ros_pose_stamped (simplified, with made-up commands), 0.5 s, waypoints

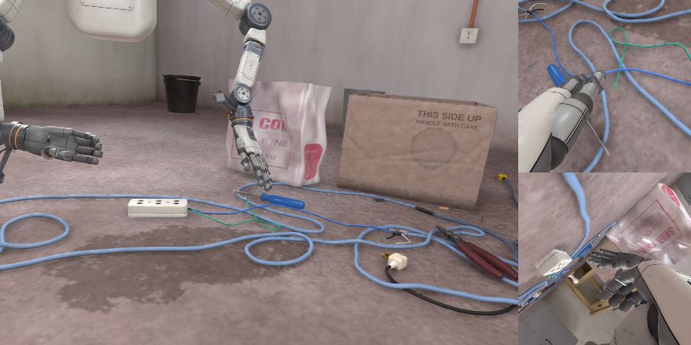R 391 -25 122, 74 67 3, -64 72 -28, 50, tips 15 14 124, 21 79 125, 4 79 125, -12 80 122, -27 82 109. L 313 331 56, 1 -39 -92, -76 -60 25, 29, tips 55 -104 75, 27 -144 97, 4 -153 102, -18 -145 98, -40 -123 85. Camera 1246 157 329, -93 25 -26, 24 97 7
right_pose: {position: {x: 0.3908, y: -0.0255, z: 0.1223}, orientation: {x: -0.340, y: 0.608, z: 0.162, w: 0.699}}
right_gripper: {position: 0.0500}
right_thumb: {thumb_x: 0.0147, thumb_y: 0.0142, thumb_z: 0.1245}
right_index: {index_x: 0.0210, index_y: 0.0789, index_z: 0.1251}
right_middle: {middle_x: 0.0041, middle_y: 0.0794, middle_z: 0.1248}
right_ring: {ring_x: -0.0124, ring_y: 0.0801, ring_z: 0.1217}
right_little: {little_x: -0.0274, little_y: 0.0818, little_z: 0.1088}
left_pose: {position: {x: 0.3134, y: 0.3308, z: 0.0563}, orientation: {x: 0.890, y: -0.410, z: 0.087, w: 0.181}}
left_gripper: {position: 0.0295}
left_thumb: {thumb_x: 0.0553, thumb_y: -0.1038, thumb_z: 0.0748}
left_index: {index_x: 0.0268, index_y: -0.1435, index_z: 0.0966}
left_middle: {middle_x: 0.0041, middle_y: -0.1530, middle_z: 0.1023}
left_ring: {ring_x: -0.0180, ring_y: -0.1451, ring_z: 0.0975}
left_little: {little_x: -0.0399, little_y: -0.1228, little_z: 0.0852}

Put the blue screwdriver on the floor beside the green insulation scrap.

right_pose: {position: {x: 0.3908, y: -0.0256, z: 0.1222}, orientation: {x: -0.340, y: 0.608, z: 0.162, w: 0.699}}
right_gripper: {position: 0.0499}
right_thumb: {thumb_x: 0.0148, thumb_y: 0.0140, thumb_z: 0.1247}
right_index: {index_x: 0.0210, index_y: 0.0791, index_z: 0.1251}
right_middle: {middle_x: 0.0041, middle_y: 0.0796, middle_z: 0.1248}
right_ring: {ring_x: -0.0124, ring_y: 0.0799, ring_z: 0.1217}
left_pose: {position: {x: 0.3117, y: 0.3282, z: 0.0494}, orientation: {x: 0.900, y: -0.379, z: 0.094, w: 0.192}}
left_gripper: {position: 0.0300}
left_thumb: {thumb_x: 0.0554, thumb_y: -0.1042, thumb_z: 0.0751}
left_index: {index_x: 0.0269, index_y: -0.1436, index_z: 0.0965}
left_middle: {middle_x: 0.0041, middle_y: -0.1531, middle_z: 0.1022}
left_ring: {ring_x: -0.0181, ring_y: -0.1450, ring_z: 0.0976}
left_little: {little_x: -0.0402, little_y: -0.1223, little_z: 0.0857}
